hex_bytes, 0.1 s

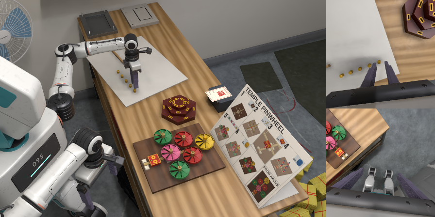R -206 924 511, 0 100 0, -44 0 -90, 128. L -154 1088 1211, 0 100 -1, 36 -1 -93, 31. Base. Camera 1160, 0 73 69, 100 0 0

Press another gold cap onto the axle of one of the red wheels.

8008008008008008000007FA7FB854800800800C22800800800
